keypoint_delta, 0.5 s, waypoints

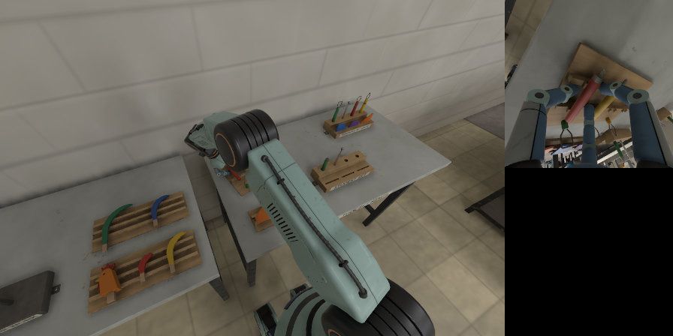R -95 686 574, 37 90 21, 72 -42 55, 36, tips 0 -26 147, 23 13 146, -22 13 146. Base. Camera 720, 0 76 65, 100 0 0

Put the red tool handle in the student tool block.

R500500500512493509488507491t500507500i493496500m507496500 B500500500
